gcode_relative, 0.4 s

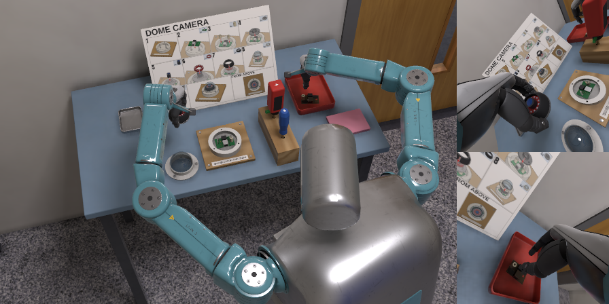R 646 -328 96, 0 0 -100, 84 -54 0, 10, tips 15 29 124, 15 64 126, 6 44 74. L 678 117 193, 0 0 -100, -78 62 0, 55, tips 15 -11 124, 24 -82 126, 6 -81 125. Base. Camera -343 524 1487, 51 -28 -81, -53 -85 -4

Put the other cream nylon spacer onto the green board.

T1 G91 G1 X0.3 Y-0.5 Z-17.2 A0.0 B0.1 C-0.6 S10.5
T2 G91 G1 X0.0 Y0.0 Z0.0 A0.0 B0.0 C0.0 S40.6
